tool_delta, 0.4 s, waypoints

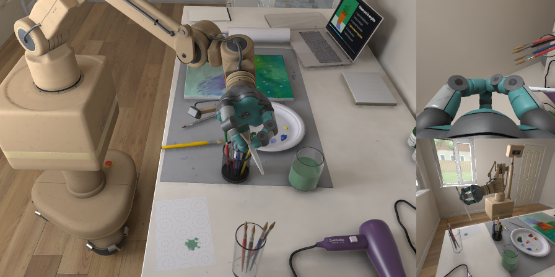R 74 440 449, 2 24 -97, 74 65 18, 4, tips 0 -8 108, 9 5 110, -16 9 113. Camera 788, 1 69 72, 100 -1 0

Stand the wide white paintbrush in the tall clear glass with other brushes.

R473442574518475471496t500503497i495497495m507496494
